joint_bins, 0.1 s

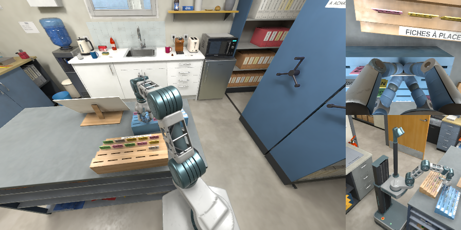R joints -32 4 27 84 0 69 -26, 584 284 128, 0 0 -100, 61 80 0, 8, tips 0 -13 157, 14 0 157, 0 13 157, -14 0 157. Torso joints 588. Base. Camera 22 156 704, 71 -6 -70, -9 -100 0

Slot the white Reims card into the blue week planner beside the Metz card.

128 128 123 129 128 131 128 32 128 127 128 130 128 128 128 130 128 127 128 128 128 128 128 128
